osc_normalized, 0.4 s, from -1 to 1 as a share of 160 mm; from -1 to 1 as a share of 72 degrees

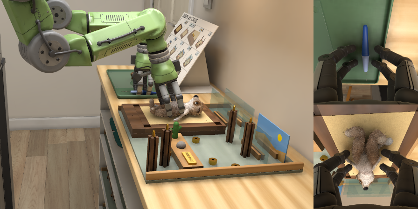R 431 -85 65, 31 0 -95, 1 100 0, 65, tips 18 -40 147, 18 41 147, -18 40 147, -18 -40 147. L 399 199 19, -2 0 -100, 0 -100 0, 37, tips 18 25 146, 18 -28 146, -18 -25 146, -18 21 146. Base. Camera 115 -1106 455, 24 91 -34, 97 -23 7

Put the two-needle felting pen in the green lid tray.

[0.003, 0.000, 0.129, 0.000, 0.000, 0.000, -0.02, 0.000, 0.000, 0.000, 0.000, 0.000, 0.000, 0.000, 0.000, 0.000, 0.000, 0.000, 0.000, 0.001, 0.009, 0.135, 0.000, 0.000, 0.000, 0.36, 0.000, -0.030, 0.002, 0.000, 0.026, 0.000, 0.000, 0.000, 0.000, 0.000, 0.000, 0.000, 0.000, 0.000, 0.000]
